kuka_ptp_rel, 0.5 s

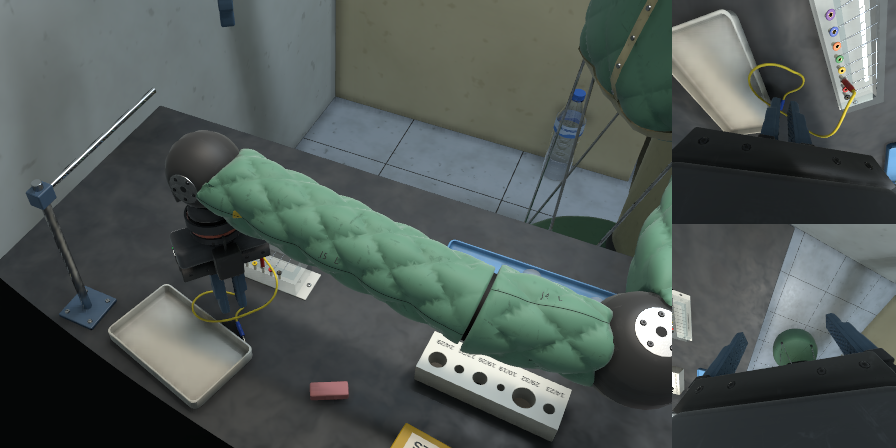R joints 98 30 -85 92 -83 98 -117, 820 -54 233, 0 0 -100, 0 -100 0, 110. L joints 72 48 -67 89 72 -105 140, 860 382 44, -4 14 -99, -97 -23 0, 12. Torso joints 549. Camera 826 968 802, -12 -67 -73, -99 17 0

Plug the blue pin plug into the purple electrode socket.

L: PTP_REL {A1 -1.52, A2 1.05, A3 -0.13, A4 0.19, A5 -1.01, A6 1.33, A7 -0.28}
